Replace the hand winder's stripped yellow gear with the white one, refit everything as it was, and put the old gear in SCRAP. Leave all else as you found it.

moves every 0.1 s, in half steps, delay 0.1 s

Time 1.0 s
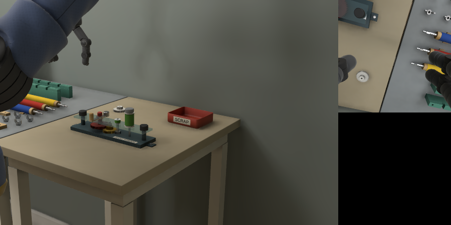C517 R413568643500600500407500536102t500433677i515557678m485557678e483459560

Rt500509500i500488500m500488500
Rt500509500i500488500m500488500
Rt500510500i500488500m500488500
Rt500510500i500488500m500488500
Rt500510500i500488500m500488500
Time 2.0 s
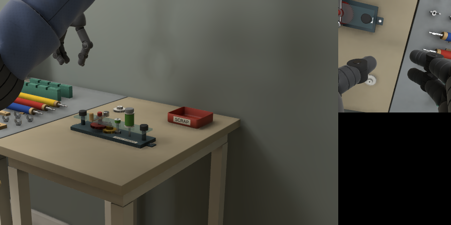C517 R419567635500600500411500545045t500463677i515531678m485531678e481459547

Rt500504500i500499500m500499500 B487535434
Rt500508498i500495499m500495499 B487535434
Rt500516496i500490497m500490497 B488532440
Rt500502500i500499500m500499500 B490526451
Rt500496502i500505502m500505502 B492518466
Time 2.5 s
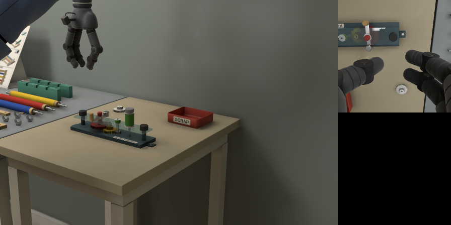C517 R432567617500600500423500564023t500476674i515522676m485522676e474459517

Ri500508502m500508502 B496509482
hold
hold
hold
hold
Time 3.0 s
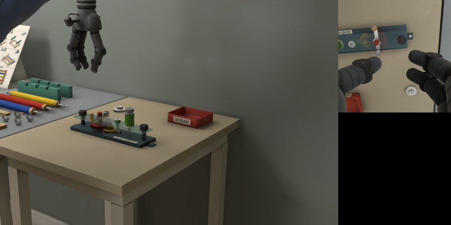C517 R435568614500600500425500566038t500469677i515530678m485530678e472459513

R494496499 E501500
E514500
E537499
E558498
E562498
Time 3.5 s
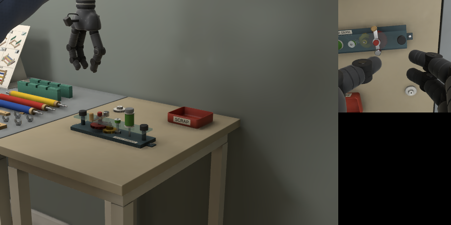C517 R434567614500600500425500566039t500469677i515530678m485530678e472459513

E545499
hold
hold
hold
hold
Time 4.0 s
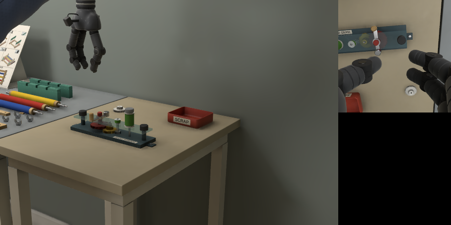C517 R434567614500600500425500566039t500469677i515530678m485530678e472459513

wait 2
R500490497500494500500
R507484492500486500500
R524486481500466500500
R541496472500444500500
R553510464500428500500e515496455
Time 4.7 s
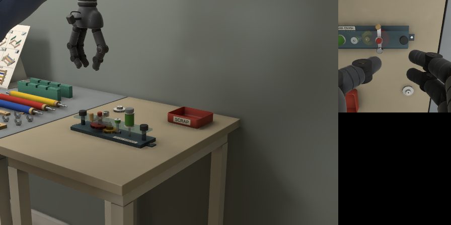C517 R438565612500600500414500551039t500469677i515530678m485530678e473458508

R558522460500418500500e517496453
R561530457501414498500e509488453
R561536457501412498500e509490453
R562540456501412498500e514500456
R564546457501412498500e520510462
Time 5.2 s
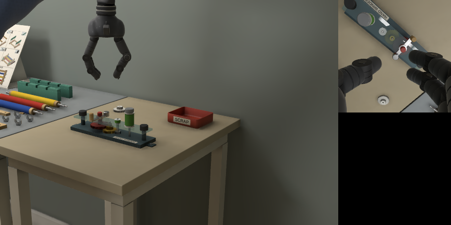C517 R454573600500600500403500476039t500469677i515530678m485530678e476456495

R564552457500414500500e527518465
R554554462500422500500e546546471
R543552469501436498500e568578474
R527544478500458497500e558574485
R512530489500478497500e535550496
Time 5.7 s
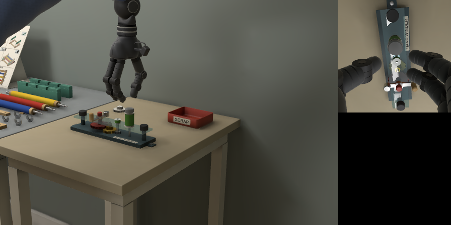C517 R469588590499600500440500420039t500469677i515530678m485530678e488468487

R500514497
hold
hold
hold
hold
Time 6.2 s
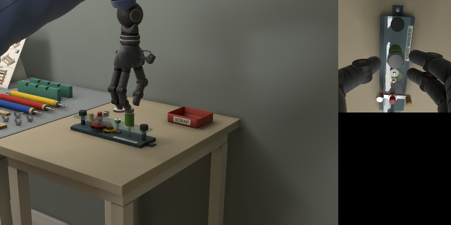C517 R470591590500600500445500416039t500469677i515530678m485530678e490471487

hold
R494506500
R492514501
R492524501
R494530500
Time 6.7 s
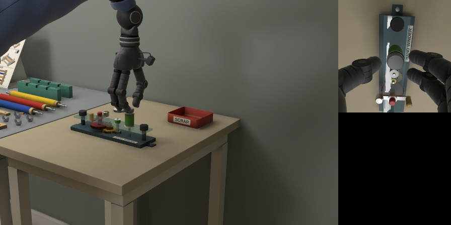C517 R470593590500600500445500417039t500469677i515530678m485530678e491472488

R497534500
R498532499
R498528499
R496522499500500500500
R496512499
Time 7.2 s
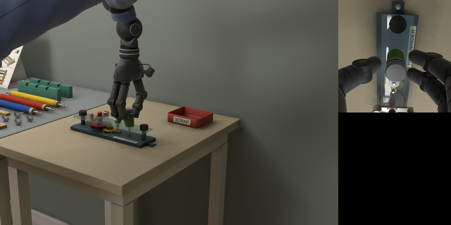C517 R470602590500600500445500417039t500469677i515530678m485530678e493477491

hold
hold
Rt500504500i500496500m500496500
Rt500512500i500489500m500489500
Rt500512500i500489500m500489500
Rt500510500i500489500m500489500
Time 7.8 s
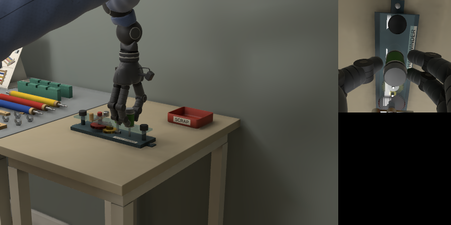C517 R470604590500600500445500417026t500475677i515524678m485524678e493478491

Rt500505497i500498498m500498498
Rt500516492i500489495m500492496
Rt500527486i500481491m500484492
Rt500529485i500480491m500483492
Rt500530485i500477491m500480492
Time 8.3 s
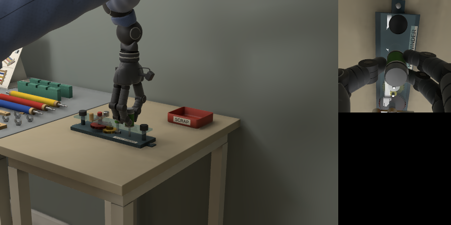C517 R470604590500600500445500417018t500479676i515521677m485518676e493478491

Rm500482493
hold
R497492497i500477491
R497482497
R497470497e494486495
R497460497e491480492
R497466497
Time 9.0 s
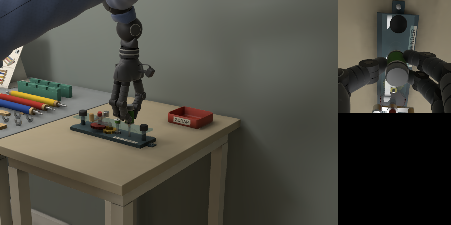C517 R470599590500600500445500417017t500479675i515521677m485517676e492475490

R497480497
R497490497
hold
hold
R497486497t500525489i500481492m500487495
R497472497t500520492i500484494m500491497
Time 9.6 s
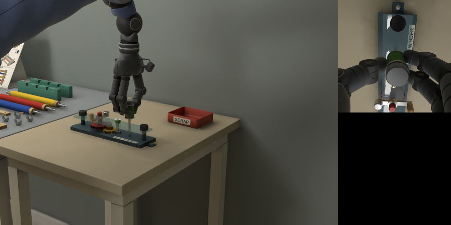C517 R470597590500600500445500417017t500479675i515521677m485517676e491474489

R497458497t500518493i500486495m500493498
R495452496t500516494i500488496m500494498
R492464488t500514495i500489496m500495498
R487484478t500508498i500492498m500498500
R479512463t500507498m500498500e507504477
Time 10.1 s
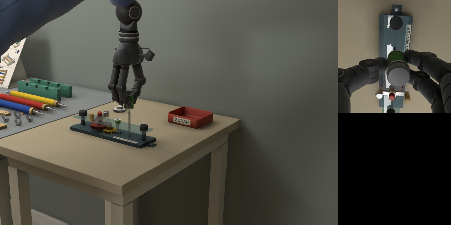C517 R469588588500600500445500417018t500479675i515522677m485519677e490470484

R471532448e513514469
R464552435t500507498e523528464
R464564429m500498499e529538464
R465572433i500492497e529542472
R469572444499500502500t500508497i500491497m500497499e527542481
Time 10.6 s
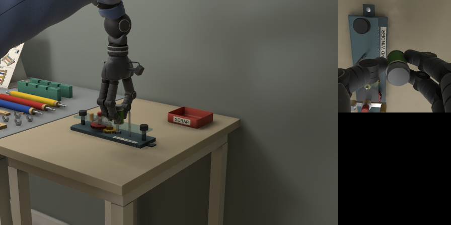C517 R461601573500600500445500417020t500478676i515522678m485519677e495476476

R477560462t500506497i500492497m500498499e523540491
R487546478e527548494
R492530491e525550498
R495518496e520542499
R497506500e511524499
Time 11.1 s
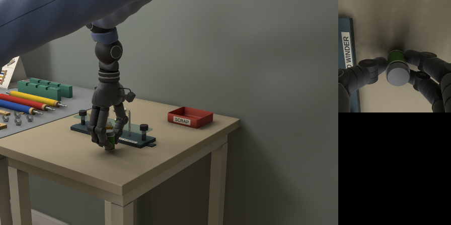C517 R457615565500600500445500417020t500478676i515522678m485519677e500487475

R497500500
Rt500507498m500499500
Ri500493498
Rt500505499i500495498
Rt500502500i500498500m500499500
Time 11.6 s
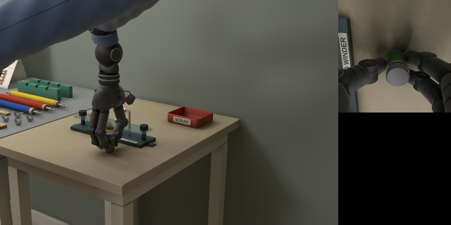C517 R457615565500600500445499417020t500478676i515522677m485519677e501488476

R497498500500498500500t500499500i500501500m500501500
Rt500498500i500502500m500502500
Rt500497500i500503500m500504500
R497488500501502498500t500496500i500504500m500505500
R497474500
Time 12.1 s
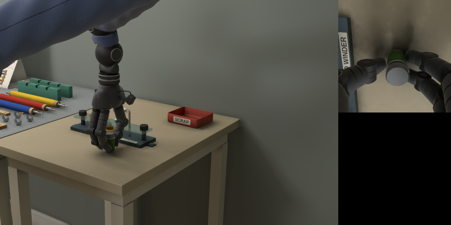C517 R457615565500600500445500416027t500474676i515525678m485522677e501488475

R497450500500500500500t500497500m500504501
R497434500t500497500i500502500m500504501
R497426500e484464476
R497428500m500503500
R497444500m500502500
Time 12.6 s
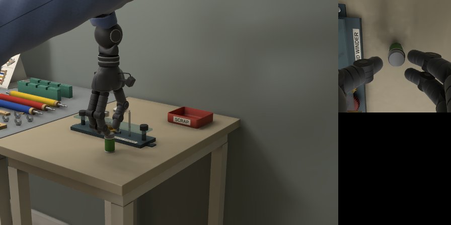C517 R457599565500600500445500416035t500470676i515528678m485528678e497479470

R498466499
R497484500
R497494500
hold
hold
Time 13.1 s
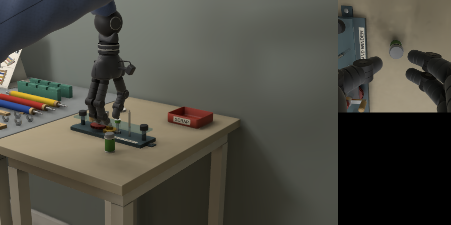C517 R457594565500600500445500416036t500470676i515529678m485529678e496478469

Rt500499500
Rt500491503i500509503m500509503
Rt500474506i500529506m500529506
Rt500451503i500543503m500543503
Rt500452498i500551497m500550497
Rt500465495m500536495
Rt500483495
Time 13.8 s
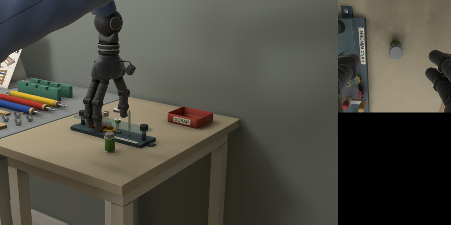C517 R457594565500600500445500416136t500419680i515579682m485578681e496478469

Rt500492498m500507498
Rt500497499i500502499
R497496500t500503499i500497499m500497499
R498488506t500512500i500489500m500488500
R498480514t500511500i500489500
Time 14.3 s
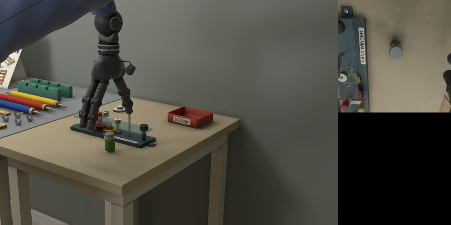C517 R457594565500600500445500416152t500411677i515587678m485587679e496477469

R498482538t500511500i500489500m500489500
R502492565t500508499i500490499m500490499e488490556
R504512590t500506499i500490499m500490499
R505528605t500505500i500489500m500489500
R505542597t500506500i500488500m500488500
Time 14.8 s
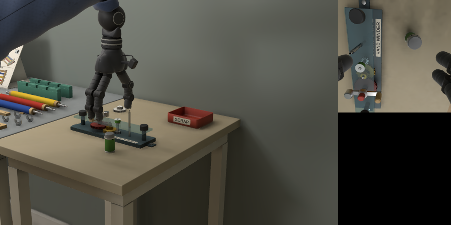C517 R459594581499600499445499416120t500426677i515569678m485569678e493476487

R503546579t500508500i500487500m500488500e496526578
R501540548t500509500i500488500m500488500
R497528524t500509500i500488500m500488500
R499514507t500509500i500488495m500488496
Rt500509500i500488491m500488491
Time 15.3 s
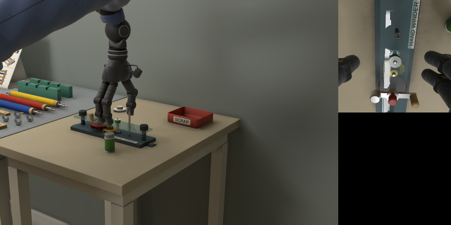C517 R460604597499600499445499416090t500438677i515550678m485551678e493481500

Rt500509500i500487484m500487485
Rt500509500i500488487m500488486
Rt500511494i500489492m500489491
Rt500512489i500490497m500490496
Rt500512485i500494499m500494499
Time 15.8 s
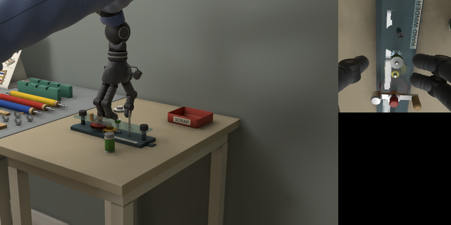C517 R460604597500600500445500416054t500454674i515530661m485531661e493481500

Rt500512487i500494499m500495499
Rt500510492m500496500
Rt500507497
Rt500505500i500499500
Rt500505500
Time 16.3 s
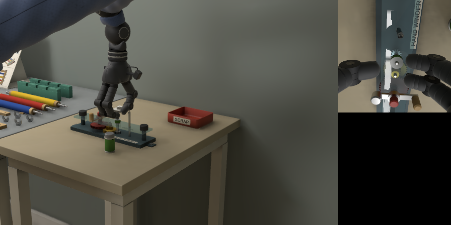C517 R460604597500600500445500416031t500470658i515523660m485524660e493481500

hold
Rt500505498i500498499m500498499
R497502497t500501500i500499500m500499500
R497512497t500503499i500497499m500497499
R498522499t500500501i500501500m500501500
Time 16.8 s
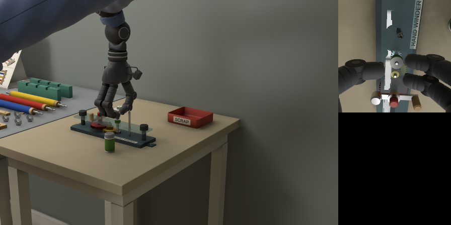C517 R460605596500600500445500416024t500476658i515522660m485522660e493482500

R497526500
R497524500
R497518500i500501501
R497510500
Rm500500501
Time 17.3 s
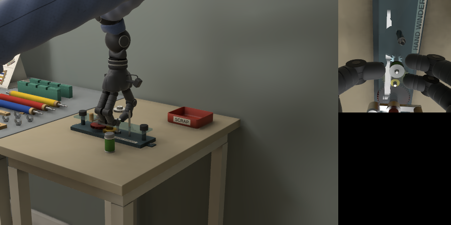C517 R460611596500600500445500416024t500476658i515523659m485523659e494485501

hold
Rt500499502
hold
R497506500m500501502
R497502497500498500500i500501502
R497498497
R497494497500498500500i500501502
R498494499
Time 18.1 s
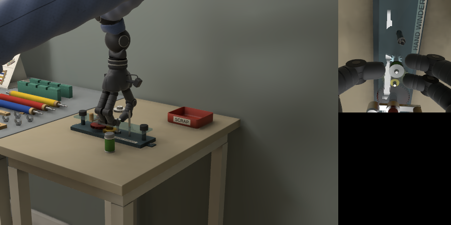C517 R460610596500600500446500416024t500476659i515523660m485523660e494485501

Rt500499501
Rt500505500i500494500m500494500
R496498499500502500500t500506499i500494499m500494499
Ri500494499m500494499e499498502
Rt500504499i500494499m500494499
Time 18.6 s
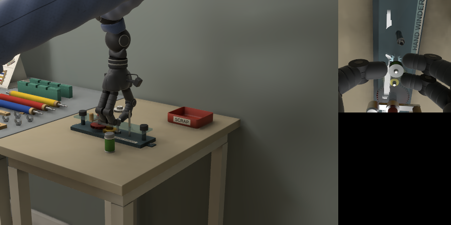C517 R460610596499600500446500416015t500480659i515518660m485518660e494484501

Rm500495500
R498496499t500503500i500496500
Rt500499499i500500499m500500499
Rt500501498i500499498m500499498
R497498500t500503497i500497498m500498498
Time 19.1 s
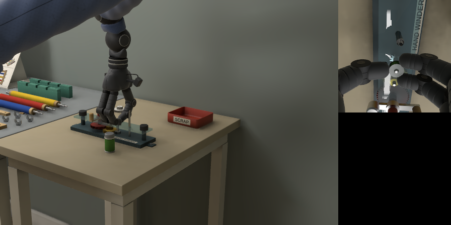C517 R460610596499600500446500416011t500481658i515515660m485515660e494484500

R497492500
R497480500t500504498i500496499m500497499
R497470500t500504499
R496464499
R487468491i500496499
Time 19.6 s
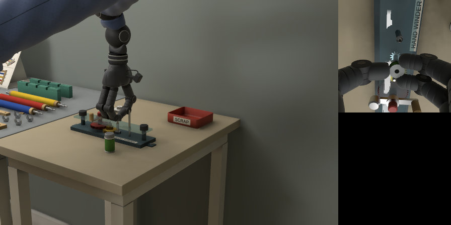C517 R460605596500600500446500416008t500483657i515514660m485513659e493481499

R471480478m500497500
R452500461498502499500e503498487
R431520443t500504499i500495498e507504485
R419538435e511516494
R417554434e514526502
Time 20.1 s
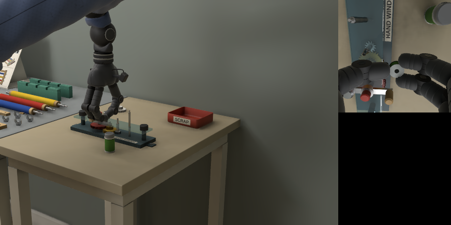C517 R446607585501600500445500417007t500483658i515514660m485513660e494481496

R428558443e515532510
R449556458e514534515
R470544477e512532513
R487530491e509524508
R496514499e507514501
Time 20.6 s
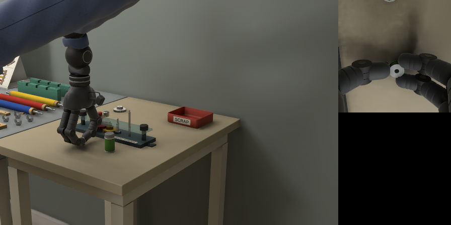C517 R435621575500600500445500417007t500483658i515514660m485513660e496487500

Re505508497
hold
R498498499
hold
R497498500t500502499i500497499m500498499
R497498500500498500500t500501500i500499500m500499500
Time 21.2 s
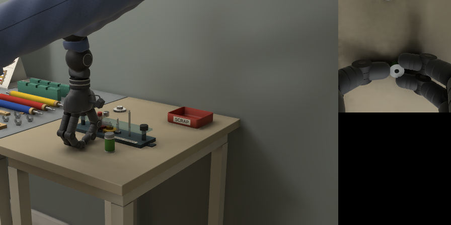C517 R435621575500600500445500417007t500483658i515514660m485513660e496488500

Rt500498500i500501500m500502500
Rt500497500i500503500m500503500
R497492500t500496500i500504500m500505500
R497482500500502500500t500496500i500504500
R498470499t500494500i500507500m500508500
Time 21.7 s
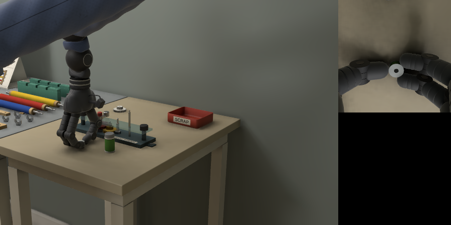C517 R435621575500600500446500416015t500479659i515517661m485516660e496487499

R501462498t500493500i500509500m500510500
R515458492
R536454483e504478443
R555450473
R571450467i500501499
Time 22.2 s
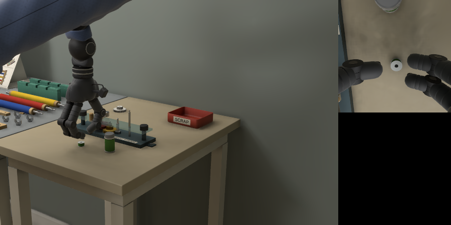C517 R441610573500600500445500416032t500472659i515527661m485526660e496482487

R574462466
R565476471e509504431
R544490480e507504456
R523502488e506508478
R510504495
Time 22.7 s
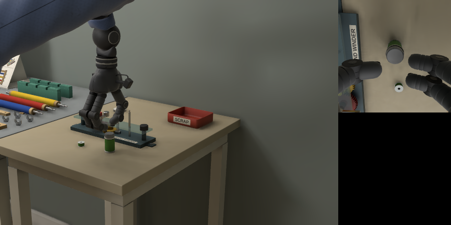C517 R457604565499600500445499417033t500471659i515527660m485527660e499482471

R501502498
hold
hold
R496508499
R496518499501498498500
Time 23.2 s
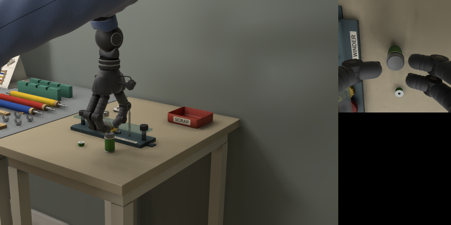C517 R458605564500600499445499417033t500471659i515527660m485527660e499483471

R497522500
R498520499500498500500
R497512500
R497504500t500505500i500496500m500496500
Rt500506500i500490500m500495500
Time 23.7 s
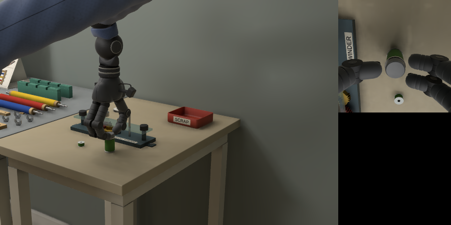C517 R458610564500600500446500416031t500472659i515527660m485526660e500486473

R496496499500502500500i500494500m500495500
Rt500503500i500495500m500495500
Rt500502500i500497500m500495500
Rt500503500
Rt500499499i500499499m500499499
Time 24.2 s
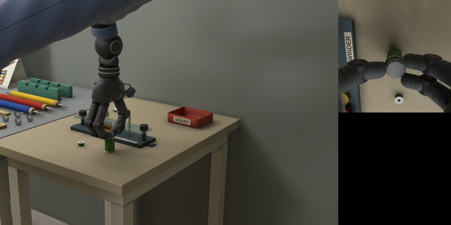C517 R457610564500600500445500416019t500478659i515519660m485519660e500486473

Rt500502497i500498498m500498498
Rt500505496i500496497m500496497
Rt500506497i500496498
R497488500t500506498i500495499m500495499
R497478500
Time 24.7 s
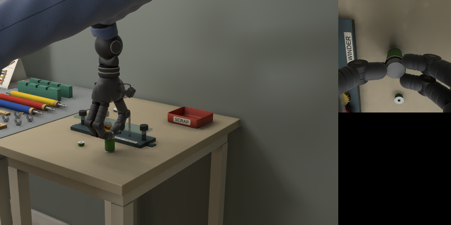C517 R457609564500600500445500416017t500479657i515518659m485519659e500486472

R489472504i500494498m500494498
R478474504t500506498i500493497
R462492510m500494497e493488523
R451516513e496498541
R450542515e502516549
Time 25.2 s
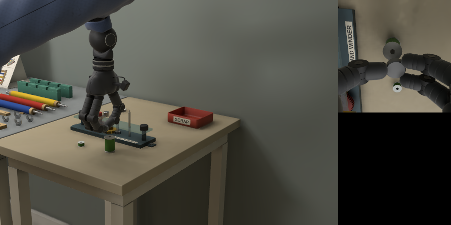C517 R451607566500600500445500416016t500479657i515518660m485518660e498482478

R458558511e508532549
R473556506e511534536
R486544501
R493528499
R496516499
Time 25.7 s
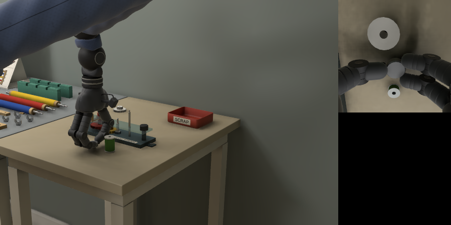C517 R445620568500600499445499416016t500479657i515518660m485518660e500489487

R497506500
hold
hold
hold
Rt500503499i500496498m500497498
Rt500500501i500499500m500499500
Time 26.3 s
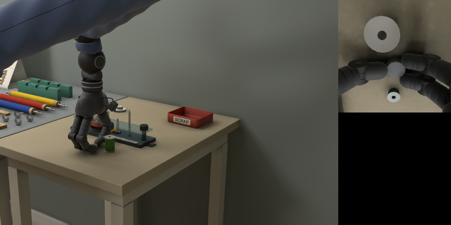C517 R445621568500600500445500416016t500479658i515518660m485518660e500490488

Rt500498500i500502500m500502500
R497496500t500497499i500503500m500503500
R497486500t500496499i500504500m500504500
R498472499500502500500t500501500i500500499m500500499
R506456502500508500500t500496501i500506500m500506500
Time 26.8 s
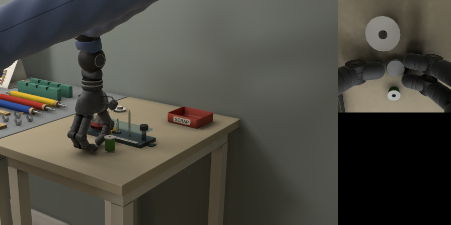C517 R445619568500600500445500416023t500475658i515521660m485521660e500488486

R518446507500514500500e492476472
R544438517498530499500e492474469
R566432525498548499500e496480465
R582434531500560500500e498488466
R589440535500566500500e500494476
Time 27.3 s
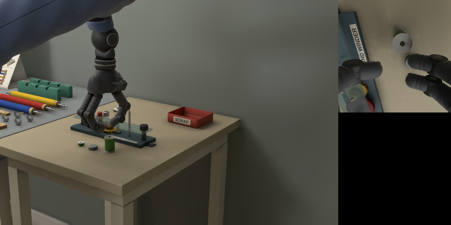C517 R459603573499600500420499439032t500472658i515527660m485527660e498482478

R592450535498566499500e499498489
R587462533500564497500e501502498
R571482528500552497500
R551500520500538497500
R528524511500522497500
